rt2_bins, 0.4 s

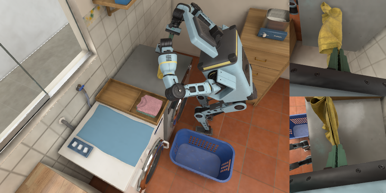R 465 -49 1125, 22 43 -88, 98 -10 20, 3. L 479 106 1126, 20 -45 -87, 97 0 23, 3. Base. Camera 244 1070 2023, 24 -53 -82, -95 -28 -10

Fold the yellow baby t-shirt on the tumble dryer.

0 146 128 101 122 129 127 251 145 126 102 135 128 129 248 128 128 128
